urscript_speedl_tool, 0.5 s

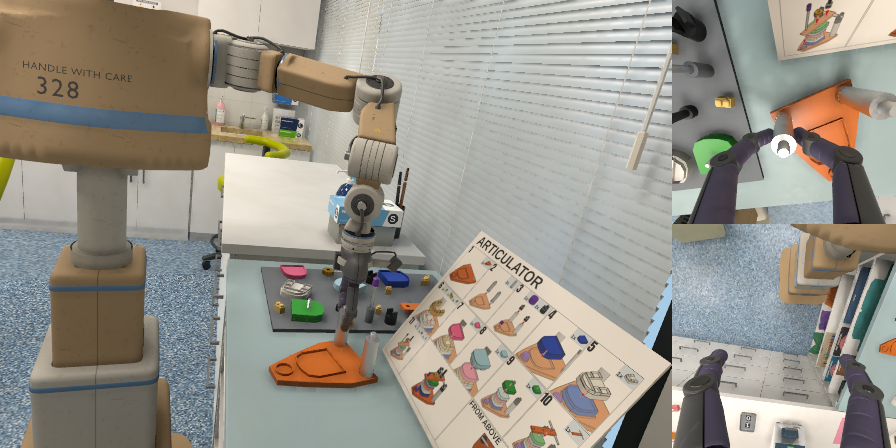R -553 85 677, 0 100 0, 94 0 33, 126, tips 0 -74 146, 0 74 147. L 83 443 813, 0 100 0, 11 0 -99, 18, tips 0 17 145, 0 -17 146. Base. Camera 509, 5 30 95, 99 -15 0

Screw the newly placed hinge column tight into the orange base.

speedl(in_tool([0.000, -0.001, 0.000, 0.00, 0.00, 0.00]), a=5) # right
rq_move(0) # right
set_thumb([0.000, 0.000, 0.000]) # right
set_index([0.000, 0.000, 0.000]) # right
speedl(in_tool([-0.001, 0.000, 0.000, 0.01, 0.01, 1.57]), a=5) # left
rq_move(250) # left
set_thumb([0.000, 0.000, 0.000]) # left
set_index([0.000, 0.000, 0.000]) # left
set_base([0.000, 0.000, 0.000])
